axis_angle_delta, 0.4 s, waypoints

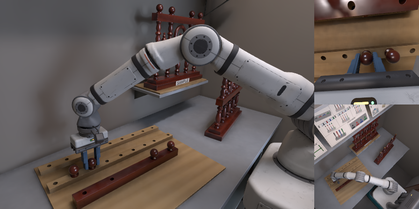R 620 384 45, 0 0 -100, 12 99 0, 30. Base. Camera 94 684 494, 59 -72 -36, -76 -65 6

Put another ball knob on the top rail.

position: -0.1 0.0 1.9; gripper: 0.0
